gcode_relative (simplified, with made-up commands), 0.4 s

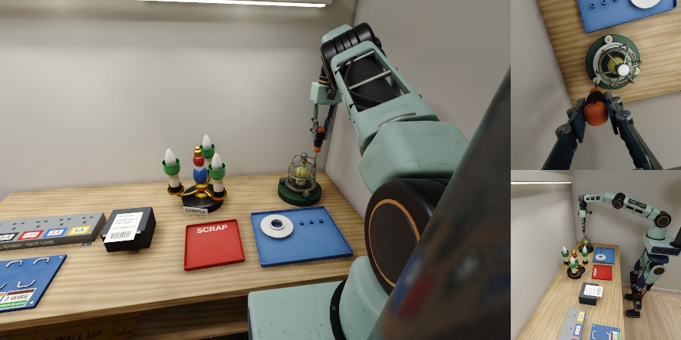R 708 -176 244, 2 -1 -100, -4 100 -1, 31. Base. Camera -87 187 580, 85 -13 -51, -14 -99 2

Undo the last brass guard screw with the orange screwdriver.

G91 G1 X-0.2 Y1.6 Z-4.9 A0.0 B0.0 C0.0 S0.0
